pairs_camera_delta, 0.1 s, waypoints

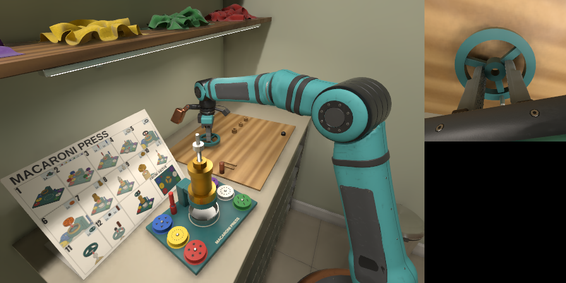R -14 -23 1007, 4 85 53, -10 53 -84, 27. Camera 559, -4 -85 -52

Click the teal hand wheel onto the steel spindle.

position x=+0 y=-4 z=-2 rotation rx=+0.0 ry=+0.7 rz=+0.5 grip=-27
